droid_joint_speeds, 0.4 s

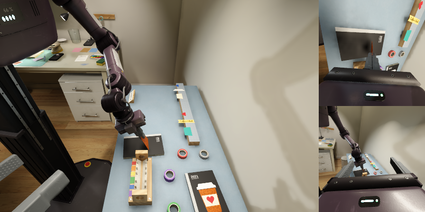R joints -24 108 -42 103 69 62 -105, 363 -319 414, 27 96 -7, 92 -24 32, 110. L joints 24 23 -70 93 -25 -77 20, 419 32 92, 41 12 -90, 87 26 43, 0. Torso joints 920. Base. Camera 547 -402 628, -10 77 -63, 99 16 3

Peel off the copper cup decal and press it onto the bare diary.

[0.00, 0.00, 0.00, 0.00, 0.00, 0.00, 0.00, 0.00, 0.02, 0.01, -0.10, -0.08, 0.08, 0.09, 0.03, 1.00, 0.000, 0.000, 0.000, 0.000]
